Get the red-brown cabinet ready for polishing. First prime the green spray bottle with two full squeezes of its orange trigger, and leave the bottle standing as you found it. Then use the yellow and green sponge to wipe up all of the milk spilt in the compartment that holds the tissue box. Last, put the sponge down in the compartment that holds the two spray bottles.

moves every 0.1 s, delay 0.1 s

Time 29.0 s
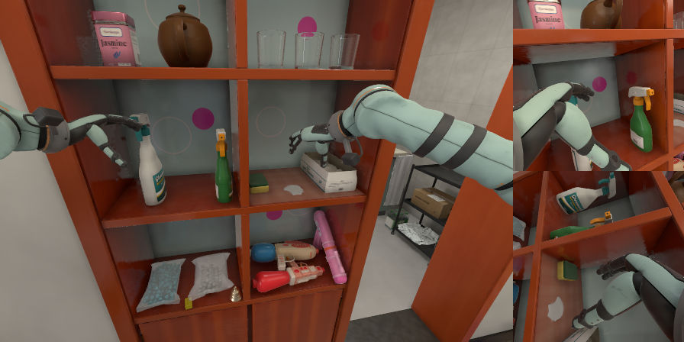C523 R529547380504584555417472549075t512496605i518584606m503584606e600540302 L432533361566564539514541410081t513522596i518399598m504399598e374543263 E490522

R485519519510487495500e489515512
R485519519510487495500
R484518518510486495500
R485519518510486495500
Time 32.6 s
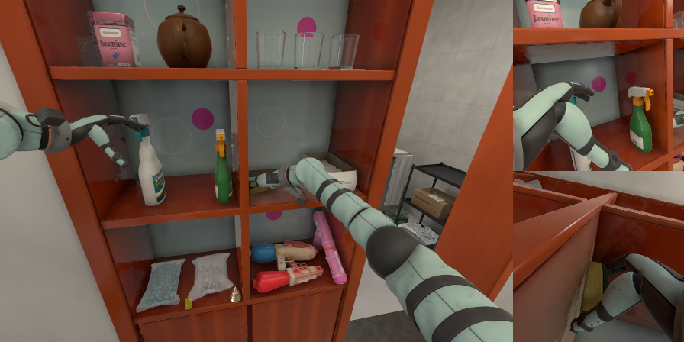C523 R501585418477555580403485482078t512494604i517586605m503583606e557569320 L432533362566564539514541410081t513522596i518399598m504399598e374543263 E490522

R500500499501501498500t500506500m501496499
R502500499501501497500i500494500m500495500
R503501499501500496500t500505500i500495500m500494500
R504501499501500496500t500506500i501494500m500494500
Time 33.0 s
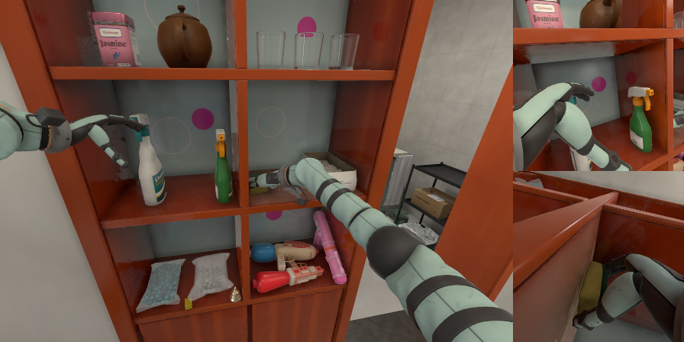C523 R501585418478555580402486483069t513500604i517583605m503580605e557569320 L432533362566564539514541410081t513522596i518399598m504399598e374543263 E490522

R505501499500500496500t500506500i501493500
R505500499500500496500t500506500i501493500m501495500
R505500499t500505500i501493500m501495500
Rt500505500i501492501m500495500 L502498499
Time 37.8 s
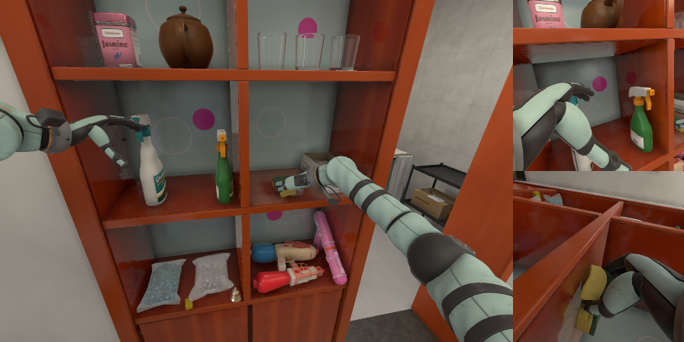C523 R525587414481560578402493482029t513521604i517564605m503561605e575570317 L432534362566564539514541410081t513522596i518399598m504399598e375543264 E490522

R537502495
R519502486
R497501479e524507489
R480501480e514503494
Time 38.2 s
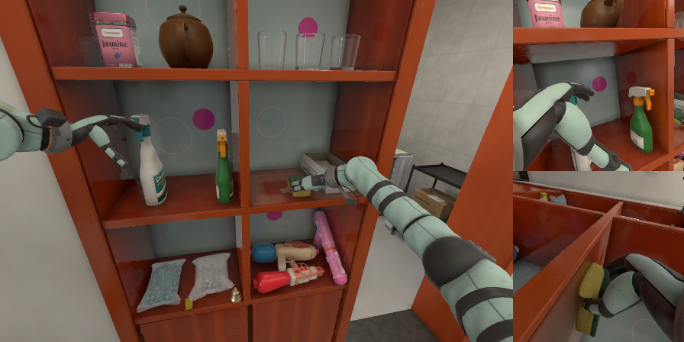C523 R536586412481560578402492483029t513522604i517566605m503561605e582572314 L432534362566564539514541410081t513522596i518399598m504399598e375543263 E490522

R470501485t501510498
R466497489
R468491491
R480485484
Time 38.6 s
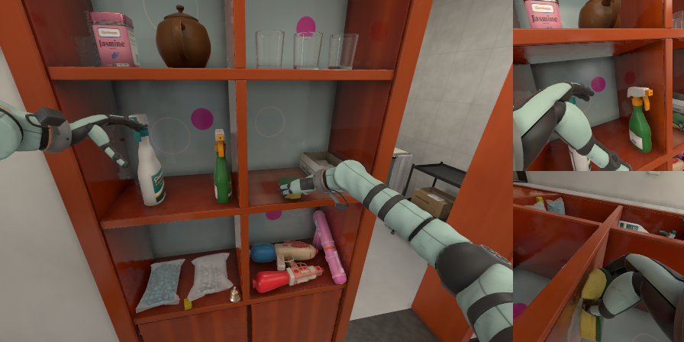C523 R525586407482560578402493483029t512520604i518563605m503561605e583572313 L432533362566565539514541410081t513522596i518399598m504399598e373543263 E490522

R495478476
R504479475 L502498498
R506483478
R504489487
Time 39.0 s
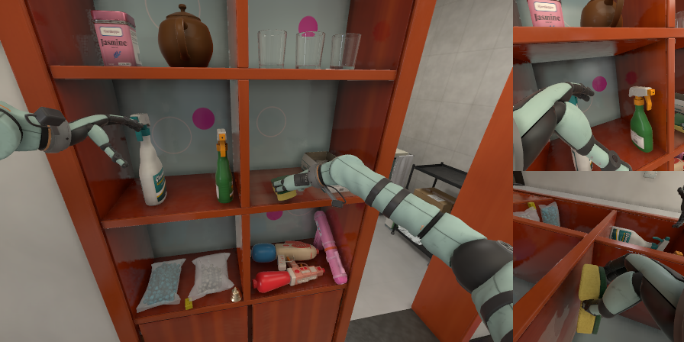C523 R521579398482560578402493483028t512521604i518563605m503560605e590568310 L432533362566564539514541410081t513522596i518399598m504399598e375543263 E490522

hold
hold
hold
Ri500493499
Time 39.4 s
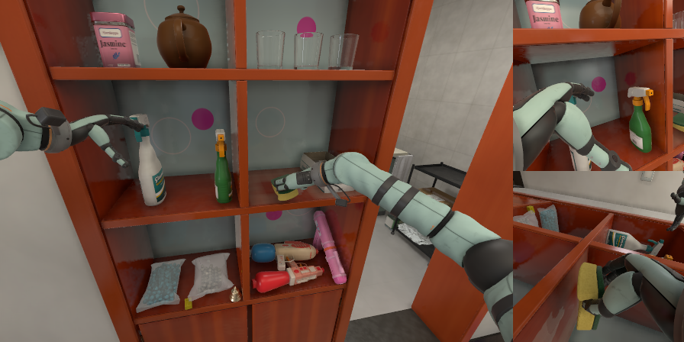C523 R521576396482560578402493483027t513522604i518564605m503558605e592567310 L432533362566564539514541410081t513522596i518399598m504399598e374543263 E490522

Rt501511497
R502498497
R501498497
Rt501510498
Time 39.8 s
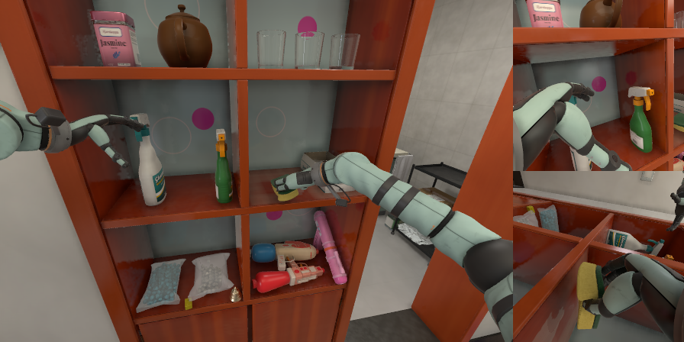C523 R521576396482560578402493483026t512522604i518564605m504557605e592567309 L432533362566564539514541410081t513522596i518399598m504399598e374543263 E490522

hold
hold
R496498487i499492499m500497499
R492498474t501511497
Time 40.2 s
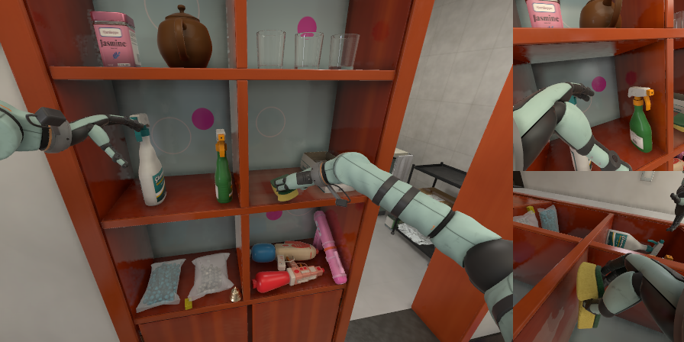C523 R521576396482560578402493483026t512522604i518564605m504557605e592567309 L432533362566564539514541410081t513522596i518399598m504399598e374543263 E490522

R487497462e516492490
R480497455500499500500e514489491
R473497454
R467498457
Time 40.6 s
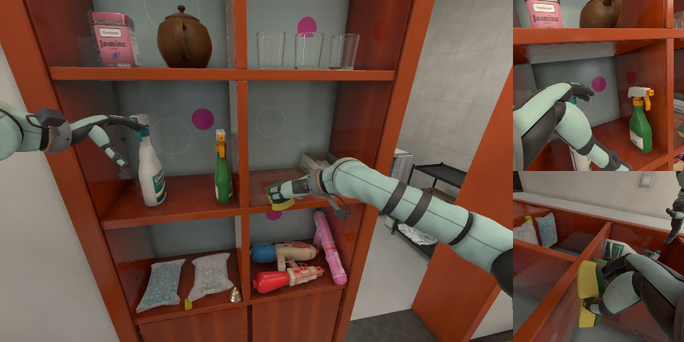C523 R515576381482560578402493483025t512523604i518565605m503556604e599564305 L432533362566564539514541410081t513522596i518399598m504399598e374543263 E490522

R461498464499499500500
R455499471499498500500
R451498479
R449497486
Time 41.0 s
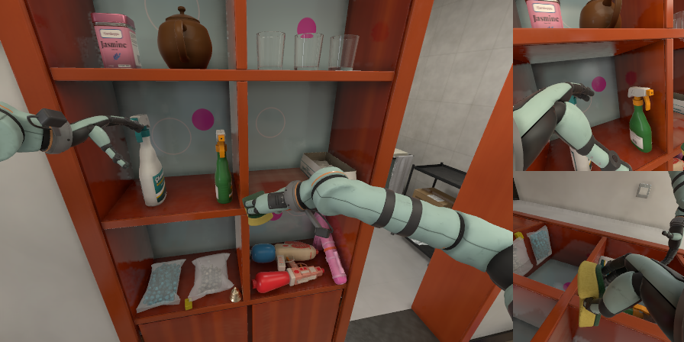C523 R498576365481560578402493481025t512523604i518565605m503556604e594563309 L432534362566564539514541410081t513522596i518399598m504399598e374544264 E490522

R448497495500499501500
R448497503
R450496513
R453497521
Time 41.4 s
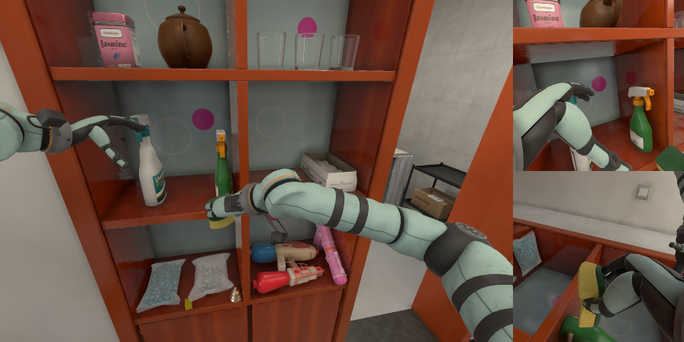C523 R475576363480560577402493480025t512523604i518565605m503556604e575564317 L432534362566564539514541410081t513522596i518399598m504399598e374543263 E490522

R458497529501500500500
R464498535501501500500
R471501539501502500500
R478505539
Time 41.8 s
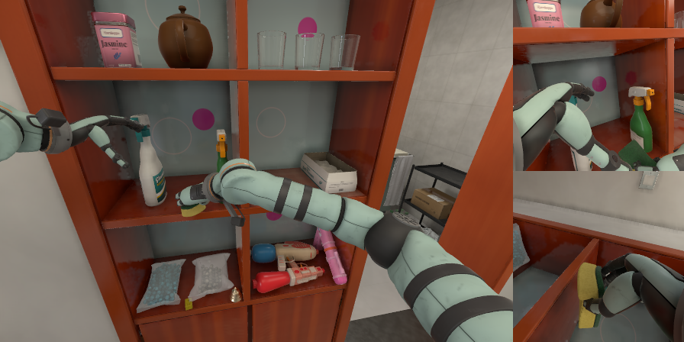C523 R455575376481561577402493481024t512523604i518565605m503556604e552562320 L432534362566564539514541410081t513522596i518399598m504399598e375543263 E490522

R488510529501501501500t502510498
R496514519
R501514514
R502513511
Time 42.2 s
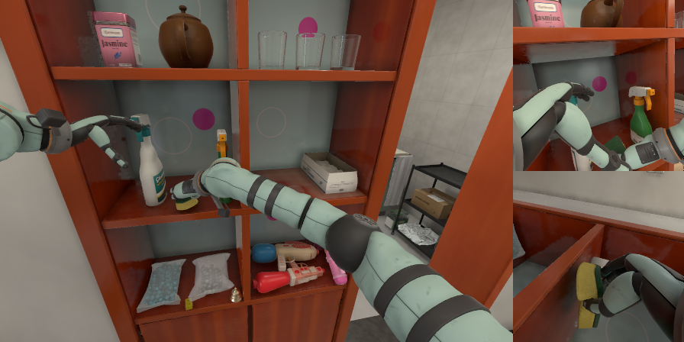C523 R448580389482560578402493482025t512523604i518565605m503556604e538563319 L433534362566564539514541410081t513522596i518399598m504399598e375543263 E490522

R501512509
R500511508
R500508505
hold
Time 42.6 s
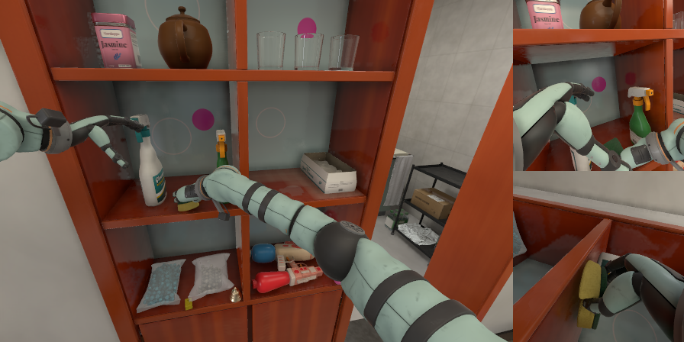C523 R447585394481560578402493482024t513523604i518564605m503555603e532565318 L432533362566564539514541410081t513522596i518399598m504399598e374543264 E490522

hold
hold
hold
R501499500500500500500
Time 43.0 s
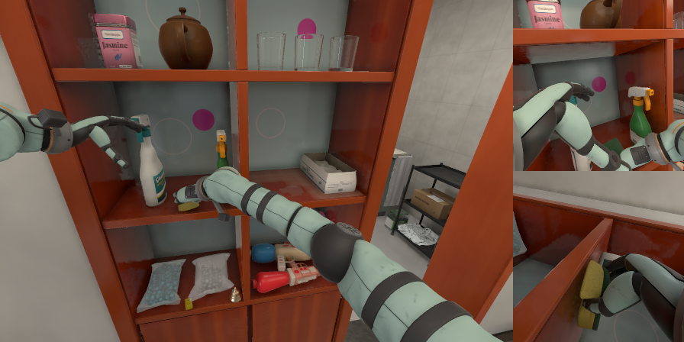C523 R447586395481560578402492482024t513523604i517564605m503555603e531565318 L432534362566564539514541410081t513522596i518399598m504399598e374544264 E490522

hold
hold
hold
hold
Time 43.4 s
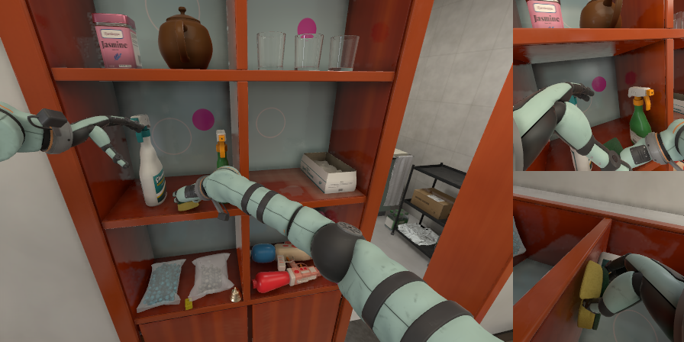C523 R447585394481560578402492482024t513523604i518564605m503555603e532565318 L432534362566564539514541410081t513522596i518399598m504399598e374544264 E490522

Rt501507498i500494499m500502501
Rt500490502i500508501m500517503
Rt500471499i500525498m500531501
Rt500464495i500529495m500534499
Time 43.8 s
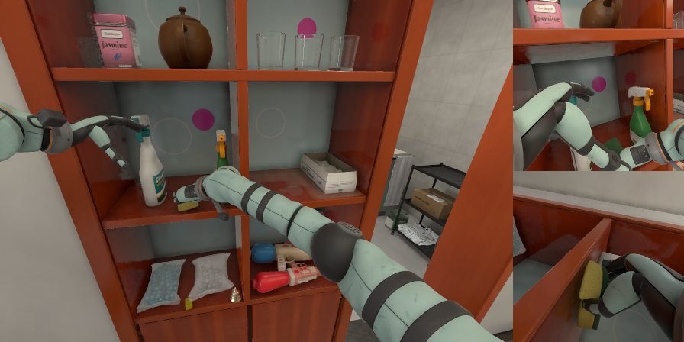C523 R447585394481560578402492482031t513519605i518567605m503558604e532565318 L432534362566564539514541410081t513522596i518399598m504399598e374544264 E490522

Rt501468492i500523493m501529496
Rt500482494i500515493m501525492
Rt500494498i500504498m501513495
Ri500498501m500502499
